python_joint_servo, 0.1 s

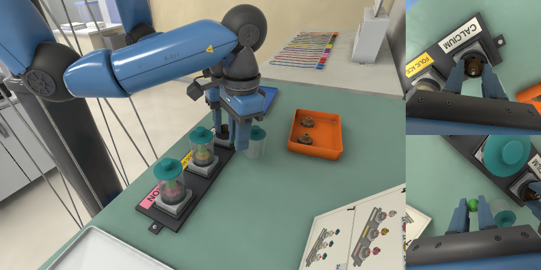R joints -27 16 88 0 -104 -15, 482 -12 111, 0 0 -100, -67 75 1, 20. L joints -18 -1 101 0 -100 -32, 412 107 66, 0 0 -100, 77 64 0, 34. Torso joints 831. Base. Camera 574 -387 403, -35 74 -58, 92 39 -7
right.servo_j([-0.466, 0.272, 1.538, 0.006, -1.811, -0.262])
right.gripper.move(0.020)
left.servo_j([-0.320, -0.020, 1.762, -0.003, -1.743, -0.560])
left.gripper.move(0.034)
torso.move(0.831)
base.move(0.000, 0.000, 0.000)

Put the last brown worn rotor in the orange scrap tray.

right.gripper.move(0.000)
left.servo_j([-0.319, -0.019, 1.763, -0.003, -1.745, -0.560])
left.gripper.move(0.000)
